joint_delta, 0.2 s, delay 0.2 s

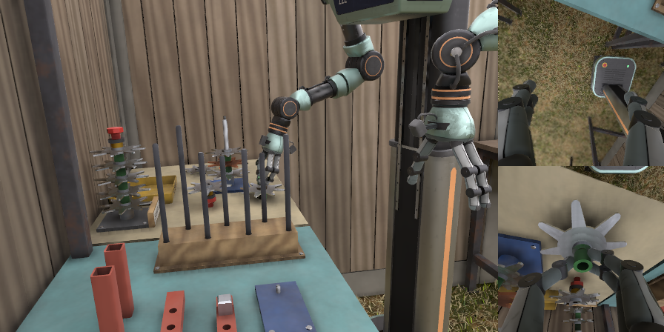R joints -32 1 107 2 -52 -93, 311 -237 66, 38 2 -92, -5 100 0, 16, tips 0 -16 144, 12 17 146, -12 16 146. L joints -53 69 131 39 -62 134, 203 363 188, 0 0 -100, 0 -100 0, 126, tips 0 75 145, 12 -74 147, -12 -74 147. Torso joints 932. Base. Camera 755 866 422, -33 -91 -25, -93 36 -5

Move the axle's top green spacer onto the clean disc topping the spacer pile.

R505501483502512500485t500514494i500489495m500489496 L500500500500499500500 B500500500
